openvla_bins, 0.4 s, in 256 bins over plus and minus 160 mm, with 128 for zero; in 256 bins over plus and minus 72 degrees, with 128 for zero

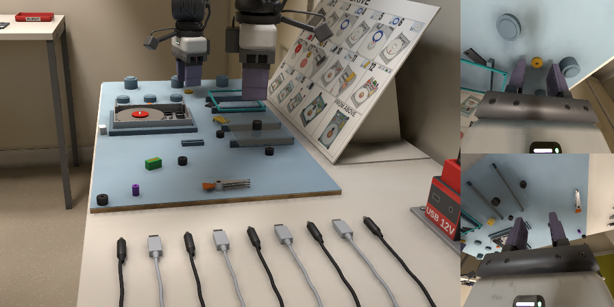R 38 -105 773, -3 92 40, -2 40 -92, 41. L -100 -180 1162, -3 92 40, -45 -37 81, 40. Base. Camera 347, 3 -92 -40

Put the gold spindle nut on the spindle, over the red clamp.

128 128 128 128 128 128 110 128 131 129 129 110 120 87 128 128 128
